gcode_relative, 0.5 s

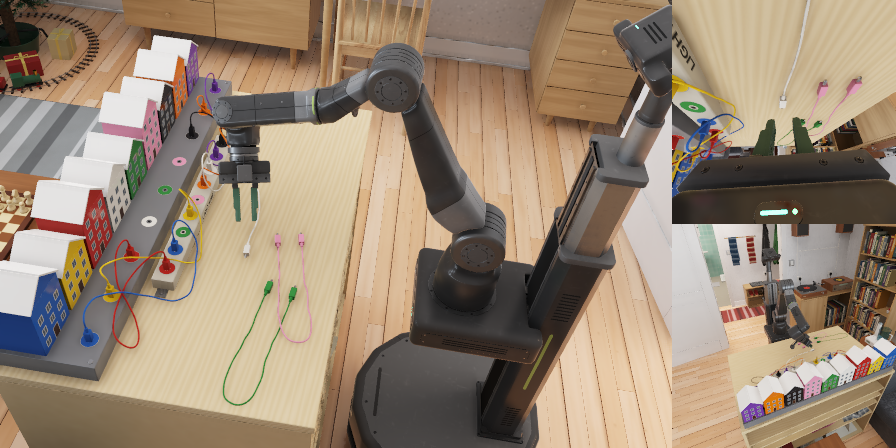R 578 49 942, -17 60 -78, -96 -27 0, 24. Base. Camera 299 1066 1962, 6 -71 -70, -99 -15 7

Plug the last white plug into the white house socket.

G91 G1 X-4.8 Y12.3 Z-21.1 A7.7 B2.2 C-0.7 S23.9
